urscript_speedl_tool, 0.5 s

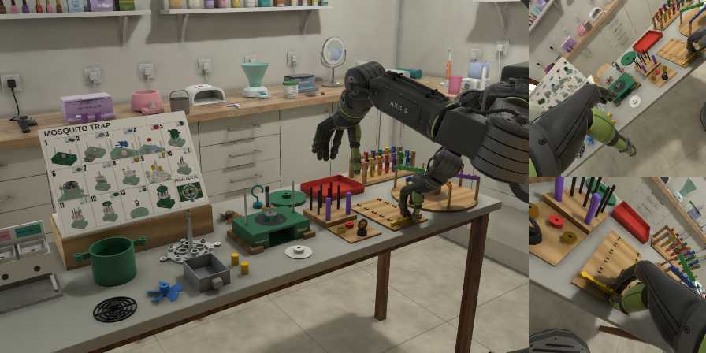R 441 630 1391, 0 100 -1, -51 0 86, 7, tips 15 37 125, 24 59 125, 7 58 126, -10 40 66, -21 39 59. L 169 336 1048, 1 100 0, 36 0 -93, 96, tips 15 12 123, 21 -106 124, 4 -106 125, -13 -107 122, -28 -104 102. Base. Camera 646, -1 33 94, 100 2 0

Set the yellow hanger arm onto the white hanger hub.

speedl(in_tool([0.000, 0.001, 0.000, 0.00, 0.00, 0.00]), a=5) # right
rq_move(255) # right
set_thumb([0.000, 0.012, -0.002]) # right
set_index([0.000, -0.007, 0.000]) # right
set_middle([-0.001, -0.009, -0.001]) # right
set_ring([0.000, 0.000, 0.000]) # right
set_little([0.000, 0.000, 0.000]) # right
speedl(in_tool([0.000, 0.000, 0.000, 0.00, 0.00, 0.00]), a=5) # left
rq_move(0) # left
set_thumb([0.000, 0.000, 0.000]) # left
set_index([0.000, 0.000, 0.000]) # left
set_middle([0.000, 0.000, 0.000]) # left
set_ring([0.000, 0.000, 0.000]) # left
set_little([0.000, 0.000, 0.000]) # left
set_base([0.000, 0.000, 0.000])
